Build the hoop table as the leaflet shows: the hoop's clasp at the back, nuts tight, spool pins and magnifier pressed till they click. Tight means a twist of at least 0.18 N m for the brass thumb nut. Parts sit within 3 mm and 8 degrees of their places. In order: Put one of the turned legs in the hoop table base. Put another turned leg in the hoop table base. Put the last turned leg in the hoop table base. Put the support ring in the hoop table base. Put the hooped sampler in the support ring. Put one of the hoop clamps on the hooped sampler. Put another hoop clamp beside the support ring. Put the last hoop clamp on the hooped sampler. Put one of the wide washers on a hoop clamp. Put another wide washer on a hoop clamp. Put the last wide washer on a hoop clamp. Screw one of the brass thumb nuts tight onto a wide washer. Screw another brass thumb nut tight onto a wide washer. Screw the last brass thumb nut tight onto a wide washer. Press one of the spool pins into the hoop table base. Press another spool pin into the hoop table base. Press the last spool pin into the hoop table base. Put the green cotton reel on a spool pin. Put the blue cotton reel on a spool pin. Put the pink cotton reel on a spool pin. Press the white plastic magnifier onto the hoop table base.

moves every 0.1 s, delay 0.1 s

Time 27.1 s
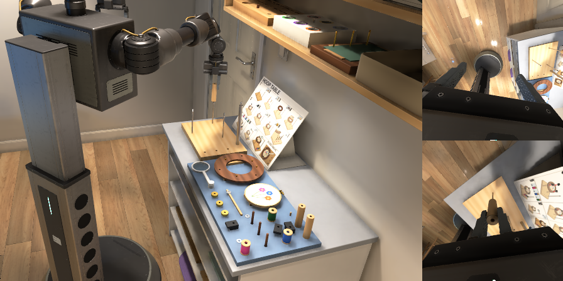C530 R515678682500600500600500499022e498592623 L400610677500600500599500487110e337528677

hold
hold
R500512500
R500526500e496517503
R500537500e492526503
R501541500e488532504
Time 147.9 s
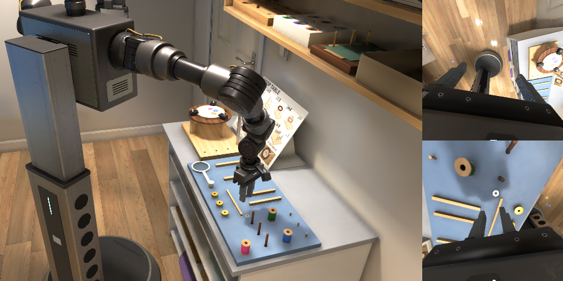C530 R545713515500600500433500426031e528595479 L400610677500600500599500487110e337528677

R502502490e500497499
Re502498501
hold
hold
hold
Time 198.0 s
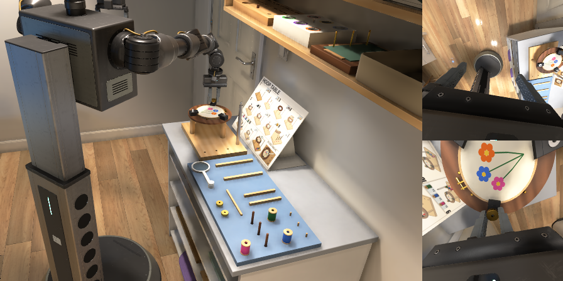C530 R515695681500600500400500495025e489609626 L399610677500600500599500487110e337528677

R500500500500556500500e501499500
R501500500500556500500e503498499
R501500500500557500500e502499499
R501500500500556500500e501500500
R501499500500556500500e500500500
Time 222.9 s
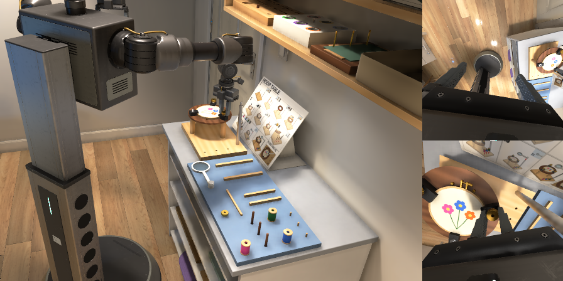C530 R527694646500600500579500438027e534602591 L400610677500600500599500487110e337528677

R500499500500500500500
R500500500500488500500
R499500501500466500500
R499500501500449500500e499490505
R500499500500443500500
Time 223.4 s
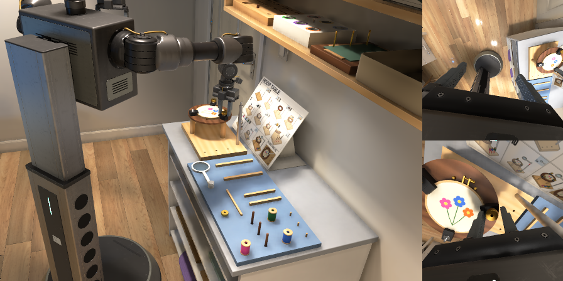C530 R527694646500600500590500457035e534601591 L400610677500600500599500487110e337528677

R500499499500443500500
R500499499500444500500e498486504
R500500500500444500500
R500500500500443500500
R499500500500443500500
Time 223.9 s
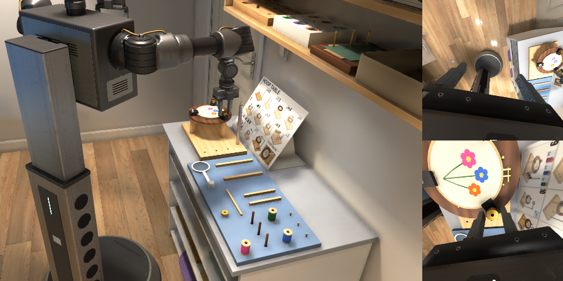C530 R527694646500600500583500555035e533594593 L400610677500600500599500487110e337528677

R500500500500443500500
R500500500500444500500
R500500500500444500500e499497502
R500499500500444500500
R500500499500443500500e502499499
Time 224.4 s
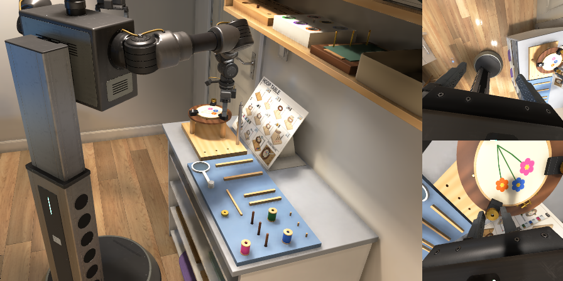C530 R527694646500600500496500600035e531590595 L400610677500600500599500487110e337528677

R500500500501443500500
R500500500500443500500e502501499
R500499500500443500500e500501500
R500500499500444500500e501501499
R500500500500443500500e499500501
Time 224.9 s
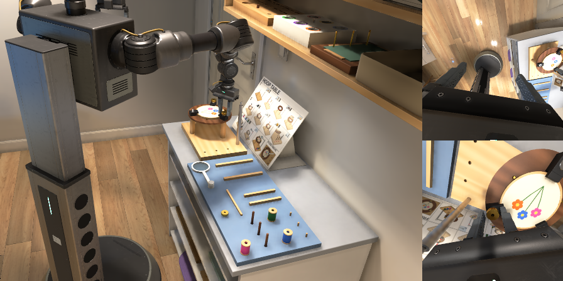C530 R527694646500600500412500547035e531590595 L400610677500600500599500487110e337528677

R500500500500443500500e500501500
R500500500500443500500e500501500
R500499500500443500500e501502499
R500500500500443500500
R500501499500443500500e500500500
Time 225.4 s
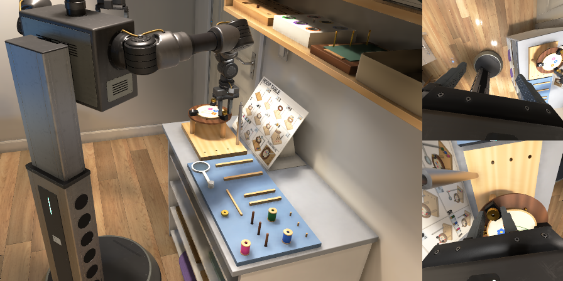C530 R527694646500600500414500449035e531590595 L400610677500600500599500487110e337528677

R500500500500443500500
R500500500500443500500
R499499500500456500500
R500499500500478500500
R500499500500494500500
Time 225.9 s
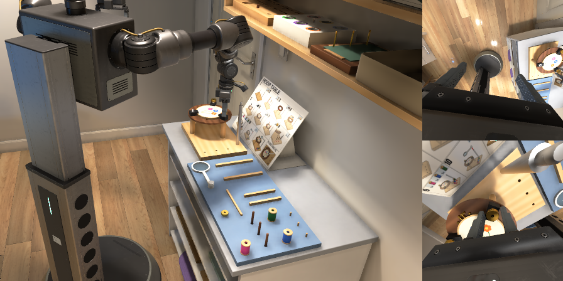C530 R527694646500600500494500400035e530588596 L400610677500600500599500487110e337528677

hold
hold
R500500500500500500465
hold
hold
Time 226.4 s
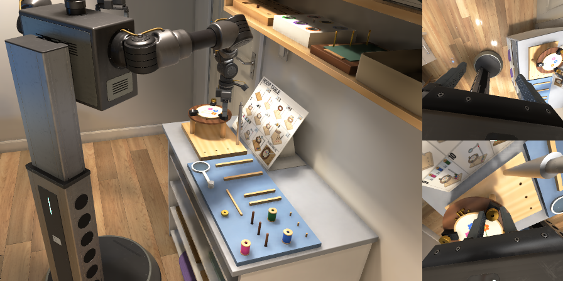C530 R527694646500600500500500400027e530587597 L400610677500600500599500487110e337528677

hold
R500500500500504500500
R500500500500523500500
R500500500500544500500
R500500500500554500500
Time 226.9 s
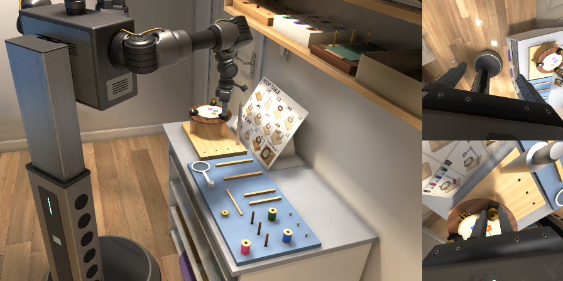C530 R527694646500600500478500403025e530588596 L400610677500600500599500487110e337528677

R500500500500556500500
R500500500500557500500
R500500500500557500500
R500500500500557500500
R500500500500556500500
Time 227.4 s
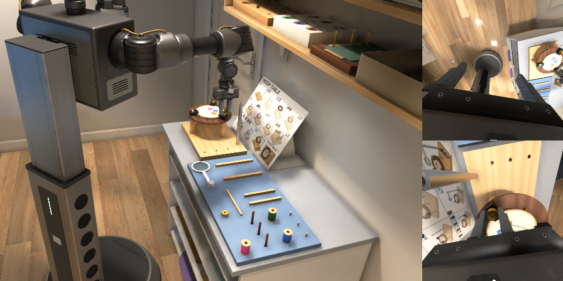C530 R527694646500600499405500468025e532595593 L400610677500600500599500487110e337528677

R500500500501556500500
R500500501501556500500
R501500501500557500500
R501500500500557500500e500501500
R501500500500557500500
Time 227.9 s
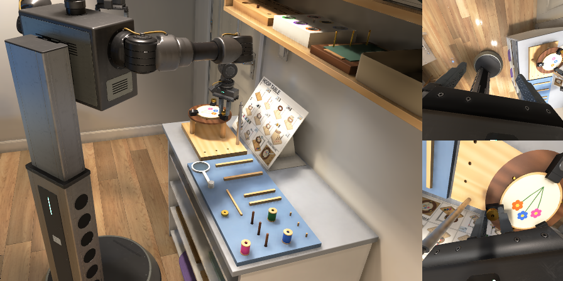C530 R527694646500600500424500565025e534601591 L399610677500600500599500487110e337528677

R501500500500556500500e501499499
R501500500500556500500e501501499
R501500500500556500500e500497501
R501500500500557500500
R501500500500557500500e500498501
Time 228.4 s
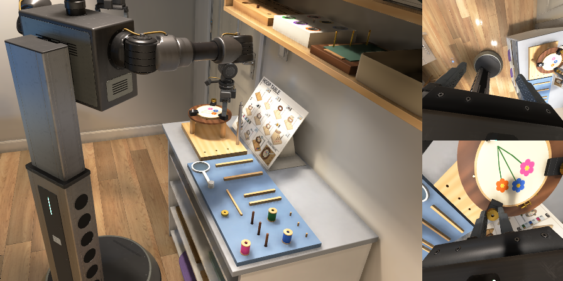C530 R527694646499600500516500599025e534601591 L399610677500600500599500487110e337528677

R501500500500557500500
R501500500500556500500e500498501
R501500499500556500500
R501500499500556500500e501500501
R501500499500557500500e500497502
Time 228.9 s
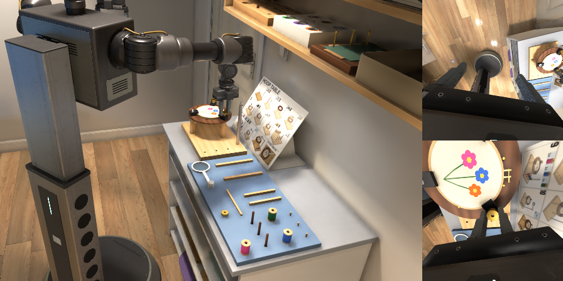C530 R527694646500600501593500537025e534602591 L400610677500600500599500487110e337528677

R501500499500556500500e500498502
R501500499500557500500
R501500499500553500500e500500501
R500500499500534500500
hold
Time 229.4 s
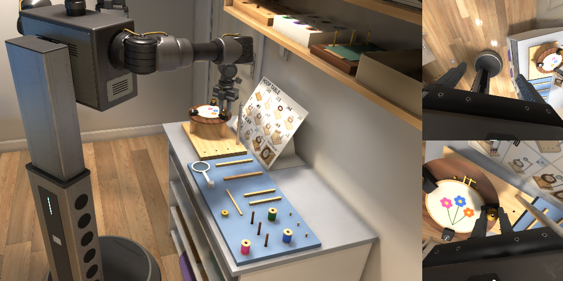C530 R527694646500600501583500444025e534602591 L400610677500600500599500487110e337528677

hold
hold
R500500499500500500510
hold
hold
hold
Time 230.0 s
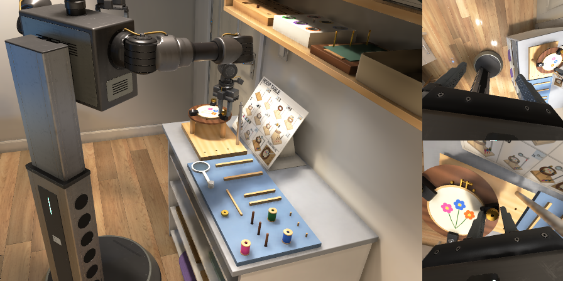C530 R527694646500600500580500440035e534601591 L400610677500600500599500487110e337528677

R500500500500487500500
R500500500500466500500e499490504
R500500501500450500500
R499499501500444500500
R499500500500443500500
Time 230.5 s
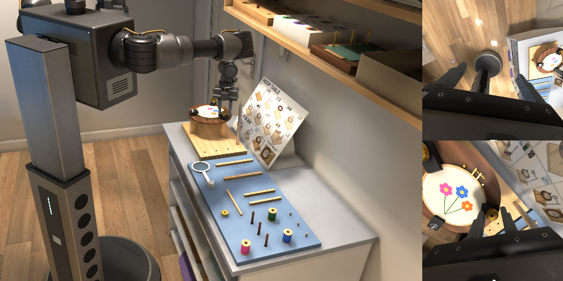C530 R527695646500600500599500488035e533598592 L400610677500600500599500487110e337528677

R500499500500443500500e498487505
R500499500500443500500
R500499500500444500500
R500500500500444500500
R500500499500444500500
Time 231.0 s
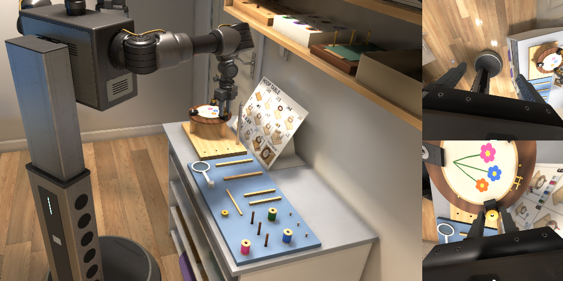C530 R527694646500600500561500579035e532593594 L400610677500600500599500487110e337528677

R500500499500443500500e500496501
R500499500500443500500
R500500500500443500500e501501500
R500500500501444500500
R500501499500444500500e502501499
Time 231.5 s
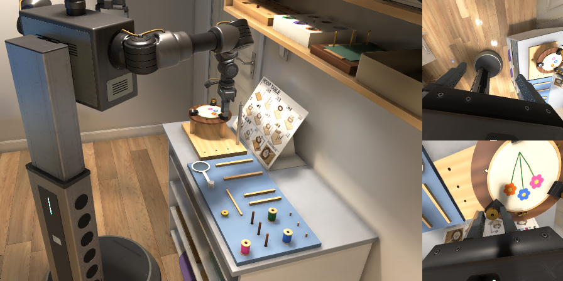C530 R527694646499600500464500593035e531590595 L400610677500600500599500487110e337528677

R500499500500443500500e500502500
R499500500500444500500
R500500500500443500500e501500500
R500500500500443500500
R500500500500443500500e502501499
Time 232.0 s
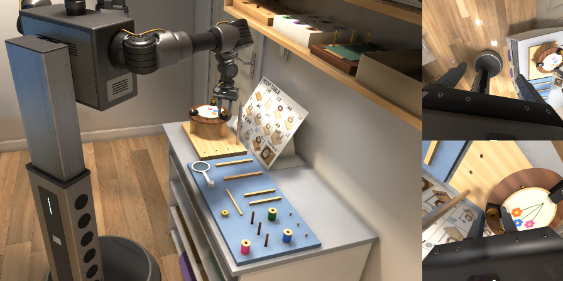C530 R527695646500600500401500517035e531590595 L400610677500600500599500487110e337528677

R500499500501444500500e501501498
R500500499500444500500e501501499
R500499500500444500500e499499501
R500500501500443500500e501501500
R500501500500443500500e500501500
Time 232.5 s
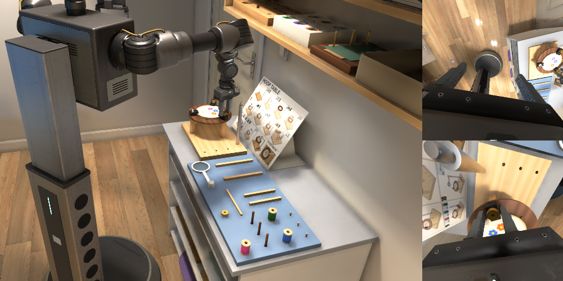C530 R527694646500600500434500425035e531590595 L400610677500600500599500487110e337528677

R500500500500443500500
R500499499500456500500
R500499500500478500500
hold
hold
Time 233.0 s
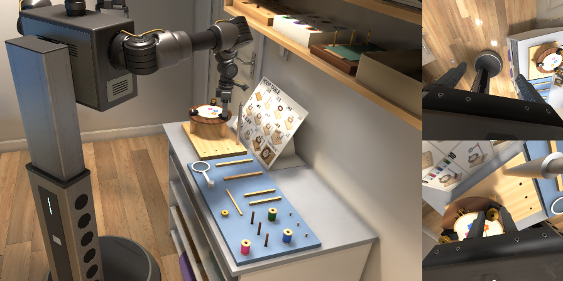C530 R527694646500600500501500400035e530588596 L400610677500600500599500487110e337529677

hold
R500500500500500500465
hold
hold
hold
hold
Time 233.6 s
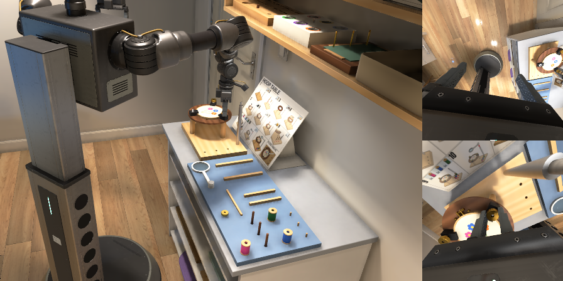C530 R527695646500600500501500400024e530588596 L400610677500600500599500487110e337529677

hold
R500500500500513500500
R500500500500534500500
R500500500500550500500
R500500500500556500500
R500500500500557500500
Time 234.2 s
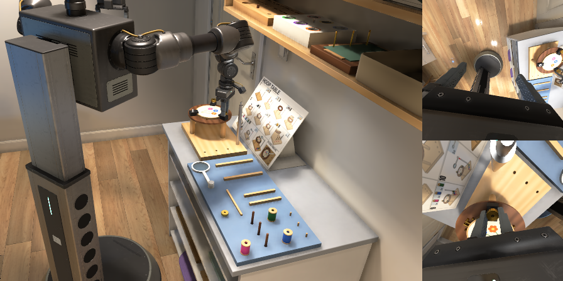C530 R527695646500600500451500413024e531591595 L400610677500600500599500487110e337529677

R500500500500557500500
R500500500500556500500
R500500501500556500500
R500500501500557500500
R500500501500557500500
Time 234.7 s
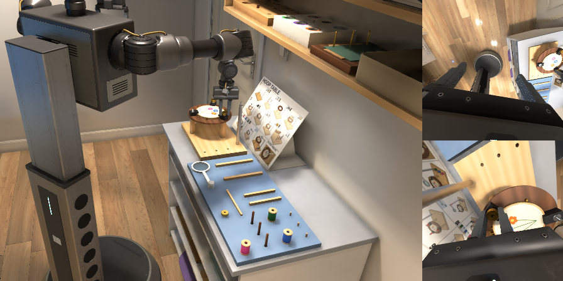C530 R527695646500600499400500497024e533598592 L400610677500600500599500487110e337529677

R501500501500557500500e501509496
R501500501500557500500e500500499
R501500501500556500500
R501500500500556499500e500498499
R501500500500557499500
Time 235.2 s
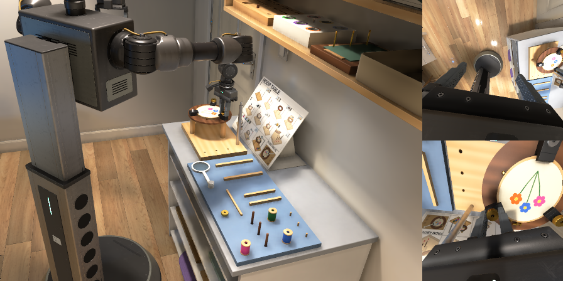C530 R527695646499600500446500584024e534602591 L399610677500600500599500487110e337528677

R501500500500557499500e500498500
R501500500500556500500
R501500500500556500500e500497500
R501500500500557500500
R501500500500557500500e500499501
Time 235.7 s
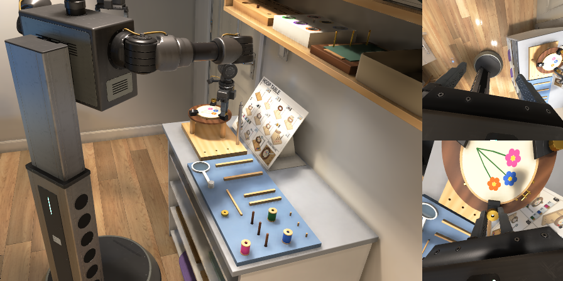C530 R527695646500600500544500590024e534602591 L399610677500600500599500487110e337528677

R501500499500556500500e500497502
R501500499500557500500e500496502
R501500499500556500500
R501500499500557500500e500500501
R501500499500557500500
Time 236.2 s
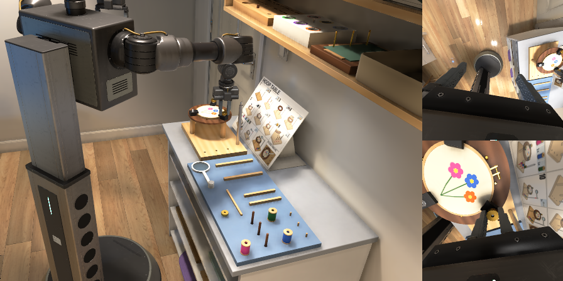C530 R527695646500600501600500508024e534602591 L399610678500600500599500487110e337528677

R501500499500556500500e500499500
R500500499500544500500
R500500499500523500500
hold
hold
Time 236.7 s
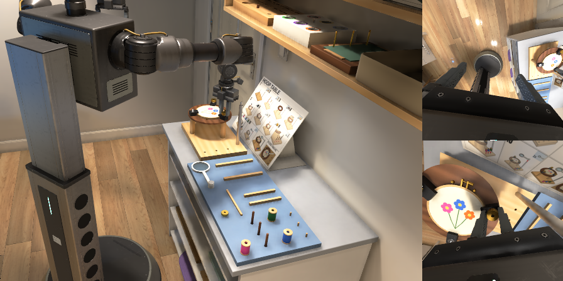C530 R527695646501600500581500441024e534602591 L400610677500600500599500487110e337528677

R500500499500499500510
hold
hold
hold
R500500500500496500500
R500499500500477500500
